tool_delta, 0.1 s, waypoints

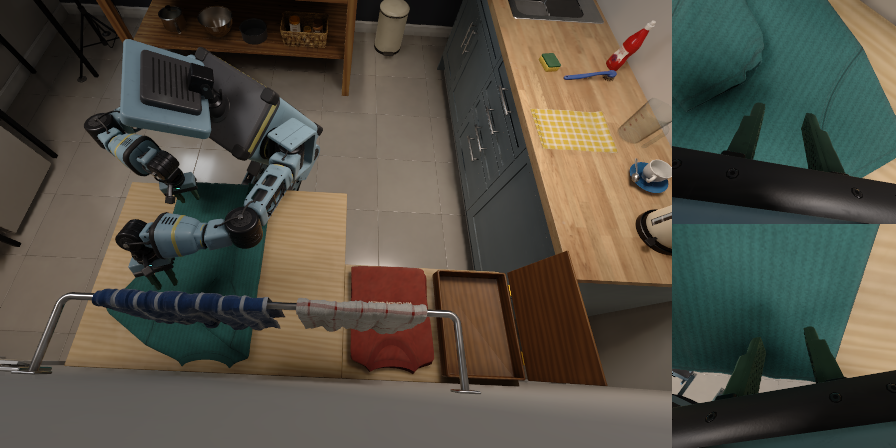R -515 1041 576, 1 100 -1, -96 1 -29, 42. L -518 1020 245, 13 88 -45, -96 0 -28, 40. Base. Camera 1131, 3 91 42, 100 -4 0

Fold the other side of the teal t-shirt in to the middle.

R500500500500500501500 L499500500499500501500 B501516422
